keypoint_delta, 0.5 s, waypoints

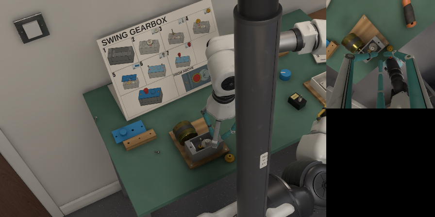R 96 946 609, -3 100 1, 67 3 -74, 21, tips 0 -17 199, 15 8 199, -15 9 199. Base. Camera 1055, -6 79 61, 100 7 0

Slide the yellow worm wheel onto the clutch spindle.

R534518492487501469523499525t500500500i500500500m500500500 B500500500
